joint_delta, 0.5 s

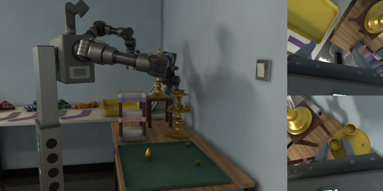R joints 72 45 -68 96 -60 -19 94, 661 -241 308, 53 35 -77, 55 -83 0, 42. L joints 124 22 -125 84 -72 33 148, 587 243 438, 0 0 -100, 0 -100 0, 110. Torso joints 845. Base. Camera -355 -1553 545, 50 85 -16, 86 -51 0

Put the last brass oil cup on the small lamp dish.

R514536515553468512534507 L501501501503500499502500 B500500500
